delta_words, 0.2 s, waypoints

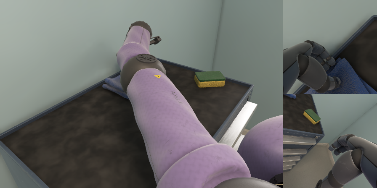R 441 246 426, 0 100 0, -11 0 99, 83, tips 17 -11 104, 26 92 107, 7 92 107. L -54 376 778, 4 100 8, 66 3 -75, 27, tips 17 -19 106, 26 -61 106, 7 -61 106. Camera 407, -1 53 85, 100 2 0

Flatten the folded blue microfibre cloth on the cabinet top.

R right 0 L right 2 near 3 tipaway 0 close 10t500495500i500505500m500505500
